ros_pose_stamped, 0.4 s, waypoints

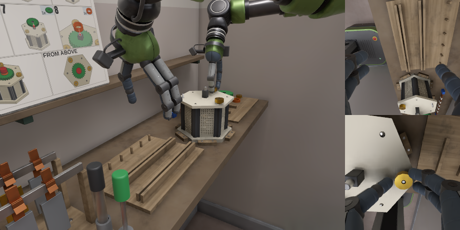R 527 18 140, 1 -3 -100, 28 -96 3, 25, tips 0 -23 145, 12 17 147, -12 22 147. L 475 402 202, -3 -21 -98, 99 -14 0, 99, tips 0 59 146, 12 -58 147, -12 -57 147. Base. Camera 175 740 351, 55 -75 -36, -81 -58 -3
right_pose: {position: {x: 0.5270, y: 0.0178, z: 0.1402}, orientation: {x: 0.990, y: 0.141, z: 0.003, w: 0.014}}
right_gripper: {position: 0.0254}
right_thumb: {thumb_x: 0.0000, thumb_y: -0.0229, thumb_z: 0.1454}
right_index: {index_x: 0.0115, index_y: 0.0170, index_z: 0.1469}
right_middle: {middle_x: -0.0115, middle_y: 0.0222, middle_z: 0.1468}
left_pose: {position: {x: 0.4750, y: 0.4021, z: 0.2019}, orientation: {x: 0.752, y: 0.651, z: -0.081, w: 0.069}}
left_gripper: {position: 0.0992}
left_thumb: {thumb_x: 0.0000, thumb_y: 0.0587, thumb_z: 0.1457}
left_index: {index_x: 0.0115, index_y: -0.0576, index_z: 0.1466}
left_middle: {middle_x: -0.0115, middle_y: -0.0575, middle_z: 0.1469}
base: {forward: 0.0000, left: 0.0000, turn_left: 0.000}

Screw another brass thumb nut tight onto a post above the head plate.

right_pose: {position: {x: 0.5265, y: 0.0186, z: 0.1387}, orientation: {x: 0.998, y: 0.056, z: 0.003, w: 0.011}}
right_gripper: {position: 0.0000}
right_thumb: {thumb_x: 0.0000, thumb_y: 0.0026, thumb_z: 0.1351}
right_index: {index_x: 0.0115, index_y: -0.0023, index_z: 0.1385}
right_middle: {middle_x: -0.0115, middle_y: 0.0025, middle_z: 0.1398}
left_pose: {position: {x: 0.4748, y: 0.4023, z: 0.2020}, orientation: {x: 0.752, y: 0.651, z: -0.080, w: 0.069}}
left_gripper: {position: 0.0997}
left_thumb: {thumb_x: 0.0000, thumb_y: 0.0589, thumb_z: 0.1457}
left_index: {index_x: 0.0115, index_y: -0.0580, index_z: 0.1465}
left_middle: {middle_x: -0.0115, middle_y: -0.0577, middle_z: 0.1468}
base: {forward: 0.0001, left: -0.0001, turn_left: 0.000}
